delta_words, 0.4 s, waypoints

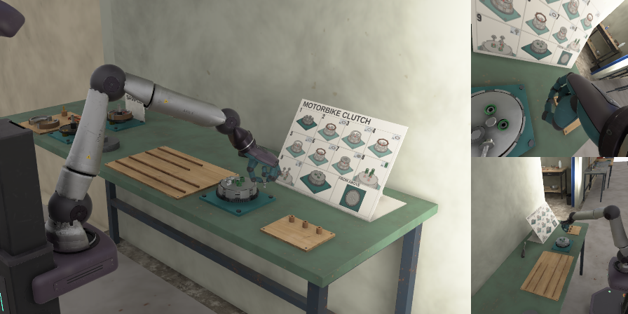R 90 707 1623, 0 100 1, 100 0 9, 4, tips 18 33 107, 19 59 107, 7 45 65, -10 42 58, -21 41 53. Base. Camera 787, 0 36 93, 100 0 0

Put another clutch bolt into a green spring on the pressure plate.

R left 61 up 3 away 76 tipaway 0 close 4t500503498i501496498m500500500r500500500l500500499 B499500500
